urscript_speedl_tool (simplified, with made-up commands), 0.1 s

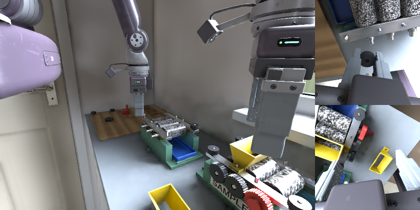R 146 93 203, 0 100 0, -44 0 -90, 94. L -63 174 512, -1 100 1, 8 1 -100, 24. Base. Camera 304, 0 28 96, 100 0 0

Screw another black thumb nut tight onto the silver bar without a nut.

right: speedl(in_tool([0.000, 0.000, 0.000, 0.00, 0.00, 0.00]), a=5)
right: rq_move(0)
left: speedl(in_tool([0.118, 0.188, -0.059, 0.02, 0.01, -0.68]), a=5)
left: rq_move(216)
set_base([0.000, 0.000, 0.00])
